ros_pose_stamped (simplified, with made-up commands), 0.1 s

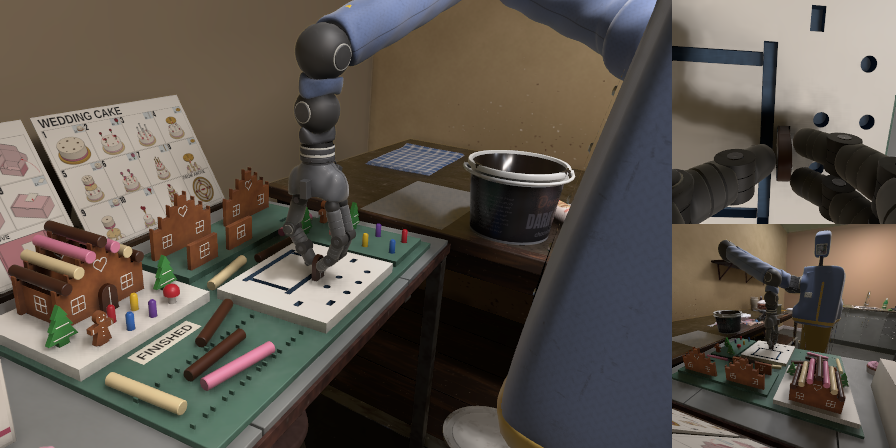R 620 -120 74, -4 0 -100, -98 -17 4, 11, tips 0 -17 176, 15 16 178, -15 16 178. Camera 13 620 503, 57 -74 -36, -78 -62 4
pose: {position: {x: 0.6201, y: -0.1198, z: 0.0738}, orientation: {x: 0.766, y: -0.642, z: -0.014, w: 0.014}}
gripper: {position: 0.0106}
thumb: {thumb_x: 0.0000, thumb_y: -0.0175, thumb_z: 0.1764}
index: {index_x: 0.0152, index_y: 0.0156, index_z: 0.1779}
middle: {middle_x: -0.0152, middle_y: 0.0157, middle_z: 0.1780}

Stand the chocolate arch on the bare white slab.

pose: {position: {x: 0.6210, y: -0.1207, z: 0.0925}, orientation: {x: 0.766, y: -0.642, z: -0.021, w: 0.014}}
gripper: {position: 0.0151}
thumb: {thumb_x: 0.0000, thumb_y: -0.0195, thumb_z: 0.1765}
index: {index_x: 0.0152, index_y: 0.0186, index_z: 0.1779}
middle: {middle_x: -0.0152, middle_y: 0.0187, middle_z: 0.1779}
